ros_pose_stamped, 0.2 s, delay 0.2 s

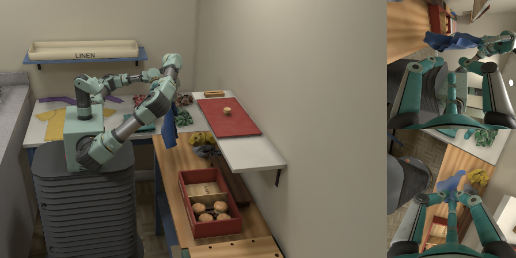R 435 110 354, 1 37 -93, 99 -13 -4, 0, tips 0 -11 145, 3 2 145, -7 7 144. L 425 290 269, 7 -98 -21, 48 -15 87, 35, tips 0 25 147, 22 -13 147, -22 -12 147. Base. Camera 127 -1621 1156, 22 85 -49, 97 -22 4
right_pose: {position: {x: 0.4354, y: 0.1100, z: 0.3536}, orientation: {x: -0.742, y: -0.643, z: -0.128, w: 0.139}}
right_gripper: {position: 0.0002}
right_thumb: {thumb_x: 0.0000, thumb_y: -0.0111, thumb_z: 0.1451}
right_index: {index_x: 0.0025, index_y: 0.0018, index_z: 0.1448}
right_middle: {middle_x: -0.0075, middle_y: 0.0067, middle_z: 0.1440}
left_pose: {position: {x: 0.4247, y: 0.2900, z: 0.2692}, orientation: {x: 0.747, y: 0.212, z: -0.130, w: 0.617}}
left_gripper: {position: 0.0346}
left_thumb: {thumb_x: 0.0000, thumb_y: 0.0250, thumb_z: 0.1469}
left_index: {index_x: 0.0223, index_y: -0.0130, index_z: 0.1467}
left_middle: {middle_x: -0.0219, middle_y: -0.0123, middle_z: 0.1467}
base: {forward: 0.0000, left: 0.0000, turn_left: 0.000}

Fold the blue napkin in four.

right_pose: {position: {x: 0.4353, y: 0.1102, z: 0.3541}, orientation: {x: -0.704, y: -0.684, z: -0.138, w: 0.131}}
right_gripper: {position: 0.0128}
right_thumb: {thumb_x: 0.0000, thumb_y: 0.0067, thumb_z: 0.1349}
right_index: {index_x: -0.0201, index_y: -0.0114, index_z: 0.1251}
right_middle: {middle_x: 0.0123, middle_y: -0.0065, middle_z: 0.1284}
left_pose: {position: {x: 0.4294, y: 0.2820, z: 0.2727}, orientation: {x: 0.740, y: 0.226, z: -0.190, w: 0.604}}
left_gripper: {position: 0.0349}
left_thumb: {thumb_x: 0.0000, thumb_y: 0.0256, thumb_z: 0.1468}
left_index: {index_x: 0.0222, index_y: -0.0130, index_z: 0.1468}
left_middle: {middle_x: -0.0223, middle_y: -0.0123, middle_z: 0.1468}
